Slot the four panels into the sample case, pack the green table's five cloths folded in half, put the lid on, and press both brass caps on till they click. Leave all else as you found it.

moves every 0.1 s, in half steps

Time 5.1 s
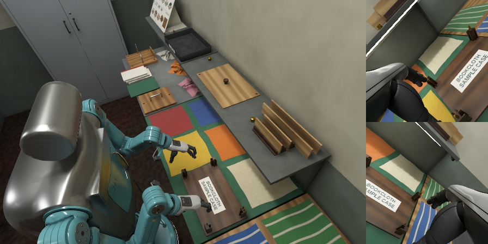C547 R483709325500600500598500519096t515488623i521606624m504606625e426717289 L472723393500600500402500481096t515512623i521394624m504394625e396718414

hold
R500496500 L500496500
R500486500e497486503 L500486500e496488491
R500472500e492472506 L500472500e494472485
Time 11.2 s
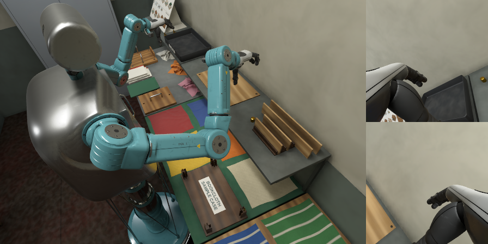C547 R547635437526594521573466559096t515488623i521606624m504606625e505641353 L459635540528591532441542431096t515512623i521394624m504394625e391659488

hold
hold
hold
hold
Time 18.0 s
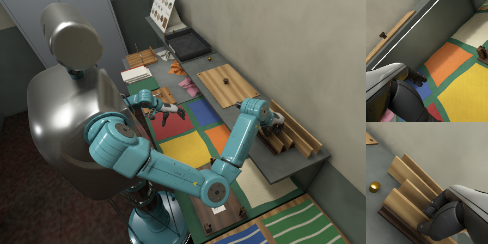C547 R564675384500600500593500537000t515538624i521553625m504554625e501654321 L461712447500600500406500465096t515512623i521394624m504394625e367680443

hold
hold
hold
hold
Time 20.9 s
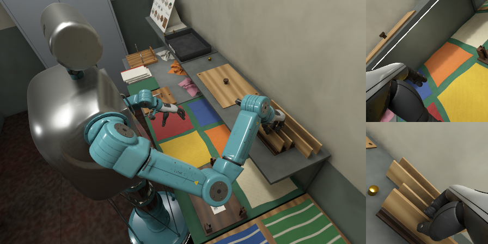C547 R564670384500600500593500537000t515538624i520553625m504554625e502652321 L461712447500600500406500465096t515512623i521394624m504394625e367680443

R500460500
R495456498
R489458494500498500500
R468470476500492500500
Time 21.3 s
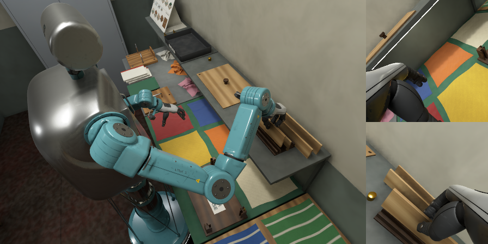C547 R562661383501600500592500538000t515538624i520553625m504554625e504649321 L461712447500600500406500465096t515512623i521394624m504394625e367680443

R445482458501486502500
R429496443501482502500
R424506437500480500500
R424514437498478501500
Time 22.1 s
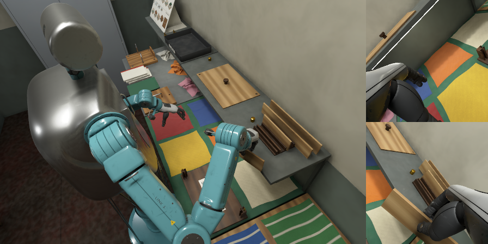C547 R534668359500600500573499568000t515538624i520553625m504554625e485651287 L461712447500600500406500465096t515512623i521394624m504394625e367680443

R468550455498466501500
R475552461498464501500e446498460
R477552462501464502500e448502470
R477552462501466502500
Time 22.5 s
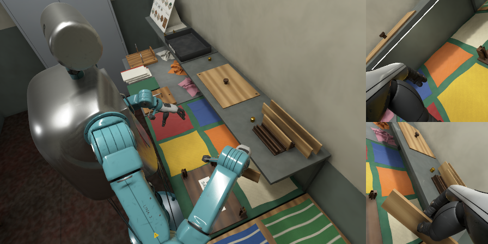C547 R528679350500600500553500585000t514538624i520553625m504554625e473650277 L461712447500600500406500465096t515512623i521394624m504394625e367680443

R477552462500466500500
R479554461498466501500
R479554461498464501500
R477552462500464500500
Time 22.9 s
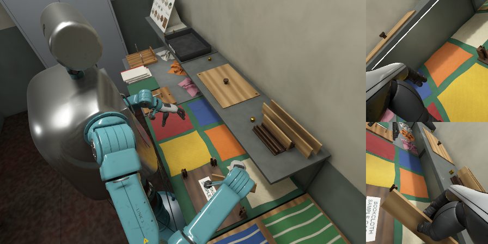C547 R523690342500600500529500596000t514538624i520553625m504554625e465649273 L461712447500600500406500465096t515512623i521394624m504394625e367680443

R477554462500466500500
R481560465500466500500
R483564470498464501500
R487570475498464501500
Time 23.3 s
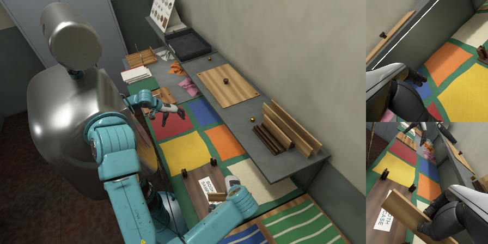C547 R519703335499600500504500600000t514538624i520553625m504554625e462649272 L461712447500600500406500465096t515512623i521394624m504394625e367680443

R491576478500464500500
R492582482500464500500
R494584485499466498500
R496576486499470498500
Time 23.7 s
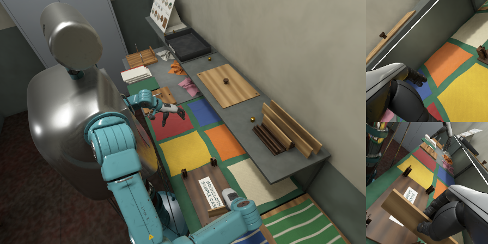C547 R518721331500600500478500598000t514538624i520553625m504554625e465654277 L461712447500600500406500465096t515512623i521394624m504394625e367680443

R497566488500472500500
R496550491498478501500
R498534494497486499500
R498516496499494498500
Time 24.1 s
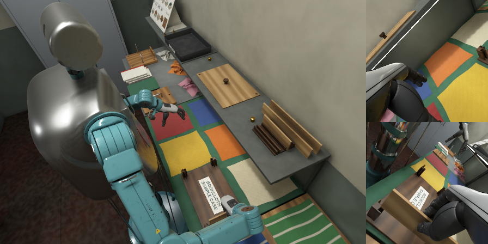C547 R517731329500600500465500594000t514538624i520553625m504554625e469657282 L461712447500600500406500465096t515512623i521394624m504394625e367680443

hold
R500500500500500500500
hold
hold
R500502500503500501500
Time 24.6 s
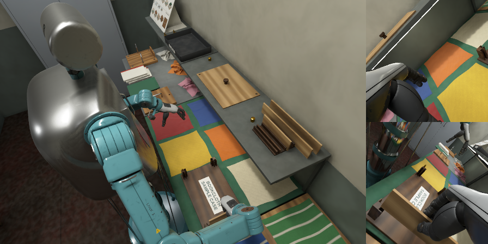C547 R517731329500600500465500594000t514538624i520553625m504554625e469658282 L461712447500600500406500465096t515512623i521394624m504394625e367680443

R500506500
R501508502505502502500
R502510504506502504500t504526489
R502510504509502505500
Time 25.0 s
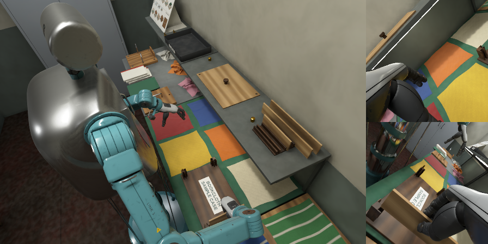C547 R517733330498600504466496594000t514538624i520553625m504554625e469659284 L461712447500600500406500465096t515512623i521394624m504394625e367680443

R499512503507500506500
R499516503506500504500
R501520502
R500518500
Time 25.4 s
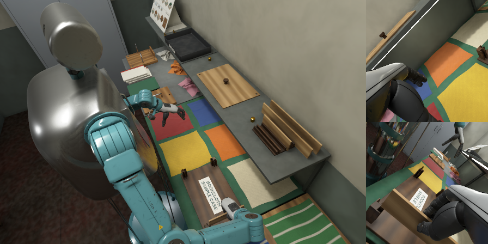C547 R517736330495600508466491594000t515538624i520553625m504554625e470661287 L461712447500600500406500465096t515512623i521394624m504394625e367680443

R500512500500500500500
R500508500
hold
hold
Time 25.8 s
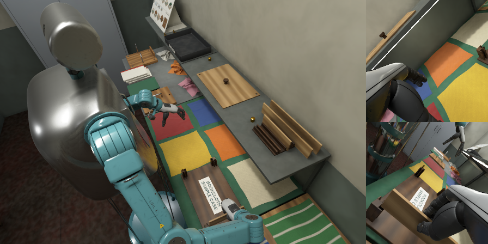C547 R517738330495600508466490594000t515538624i520553625m504554625e471662288 L461712447500600500406500465096t515512623i521394624m504394625e367680443

hold
R500502500
R500504500
R500506500
R500508500
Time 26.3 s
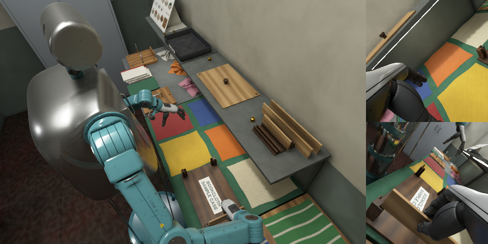C547 R517739330495600508466491594000t515538624i520553625m504554625e471662289 L461712447500600500406500465096t515512623i521394624m504394625e367680443

R500510500
R500510500
R500508500
hold
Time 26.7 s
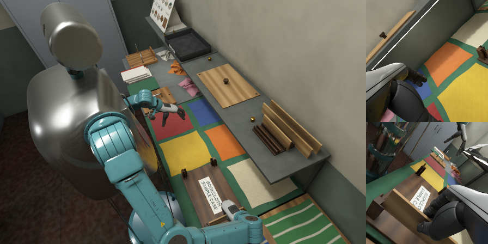C547 R517741330495600508466490594000t515538624i520553625m504554625e471663290 L461712447500600500406500465096t515512623i521394624m504394625e367680443

R500502500
hold
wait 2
R500506500
R500512500
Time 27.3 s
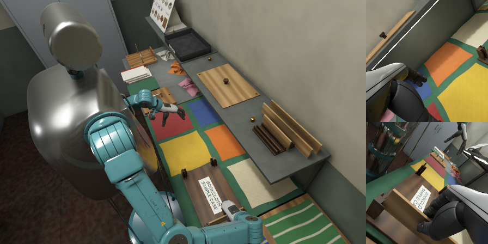C547 R517742330495600508466491594000t515538624i520553625m504554625e471663291 L461712447500600500406500465096t515512623i521394624m504394625e367680443

R500516500
R500520500
R500524500
R500526500
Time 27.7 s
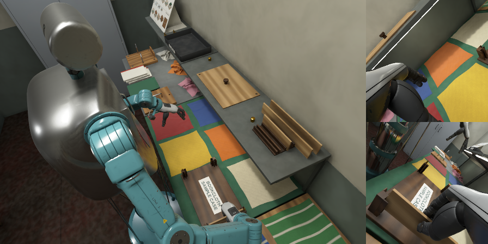C547 R517747330495600508466490594000t515538624i520553625m504554625e473664293 L461712447500600500406500465096t515512623i521394624m504394625e367680443

R500526500
R500528500
R500524500
R498520501
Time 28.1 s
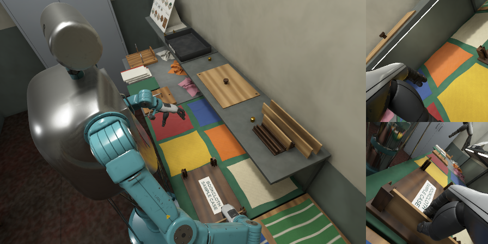C547 R517752330495600508466490594000t515538624i520553625m504554625e475666298 L461712447500600500406500465096t515512623i521394624m504394625e367680443

R500516500
R502510499
R502504499
R500504500
hold
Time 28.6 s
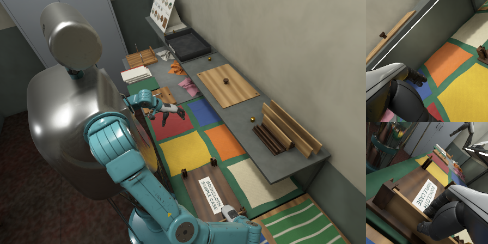C547 R517754330495600508466490594000t515538624i520553625m504554625e476666300 L461712447500600500406500465096t515512623i521394624m504394625e367680443

hold
Rt502514495i500490496m500496498
Rt500501500i500499500m500499500
Rt500499500i500501500m500501500
Rt500498500i500502500m500502500
Rm500502500
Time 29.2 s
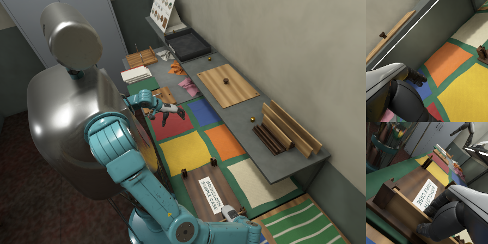C547 R517754330495600508466490594005t515536624i520555626m504556625e476666300 L461712447500600500406500465096t515512623i521394624m504394625e367680443

Rt500498500i500503500m500503500
Rt500495500i500507500m500506500
Ri501506500
Rt501497500
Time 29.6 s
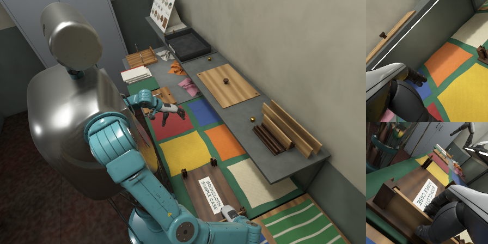C547 R517754330495600508466491594015t514531624i520561625m504561625e476666300 L461712447500600500406500465096t515512623i521394624m504394625e367680443

hold
hold
hold
R500480500
R500458500
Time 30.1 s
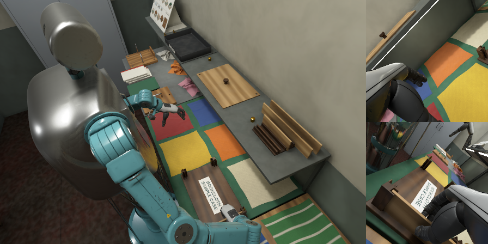C547 R517751330495600508466491594016t515531624i521562625m504562625e475666299 L461712447500600500406500465096t515512623i521394624m504394625e367680443

R501436497
R500422500503502501500
R502410506503508501500
R503404512500516500500
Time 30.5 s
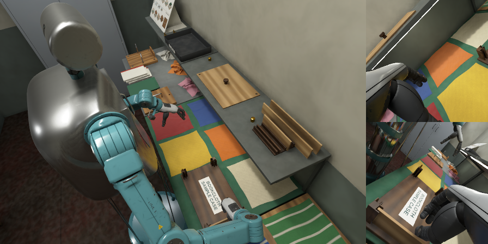C547 R517734331495600509470490595016t515531624i521562625m504562625e470662288 L461712447500600500406500465096t515512623i521394624m504394625e367680443

R508406518500526500500
R509414522500532500500
R511422526500536500500
R511426526502536499500
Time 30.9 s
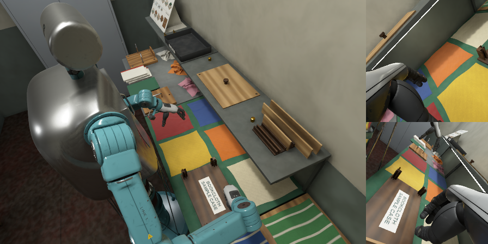C547 R519716336498600508493492599016t515531624i521562625m504562625e464656278 L461712447500600500406500465096t515512623i521394624m504394625e367680443

R513428525502536499500
R512430523502534499500
R511432526500534500500
R512432528500536500500
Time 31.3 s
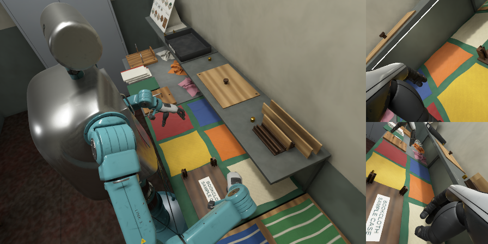C547 R522701341501600508519492598016t515531624i521562625m504562625e461652274 L461712447500600500406500465096t515512623i521394624m504394625e367680443

R515432531502536499500
R516434532501536497500
R519436535501536497500
R523436538502536499500
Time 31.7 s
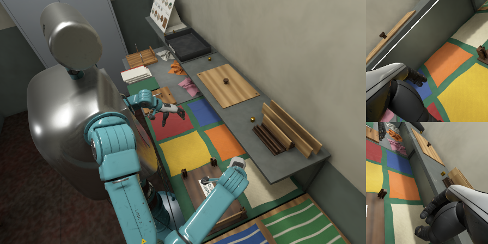C547 R526686348505600508544491589016t515531624i521562625m504562625e463651274 L461712447500600500406500465096t515512623i521394624m504394625e367680443

R524438542502534499500
R524438542502534499500
R524438542502536499500
R525440544502536499500
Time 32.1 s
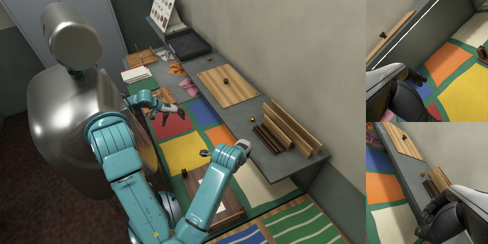C547 R531673357508599507565490575016t515531624i521562625m504562625e472652279 L461712447500600500406500465096t515512623i521394624m504394625e367680443

R527440545502536499500
R530442546502536499500e566510564
R543448551502534499500
R556458557502532499500
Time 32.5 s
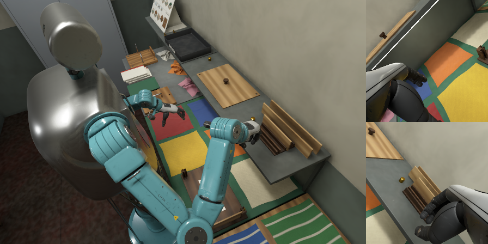C547 R540661368510599506582489555016t515531624i521562625m504562625e487653292 L461712447500600500406500465096t515512623i521394624m504394625e367680443

R572476559502526499500
R580494557502520499500
R585506553501514497500
R584512551501512497500
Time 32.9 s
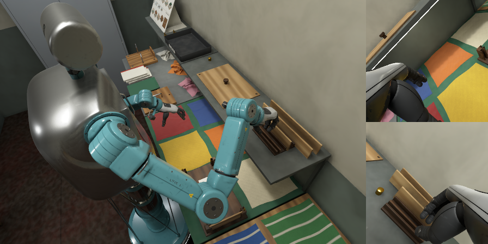C547 R557660379510599505590488543016t515531624i521562625m504562625e498653310 L461712447500600500406500465096t515512623i521394624m504394625e367680443

R578514547499510498500
R569512541499508498500
R551510529501506497500
R534508520502504499500
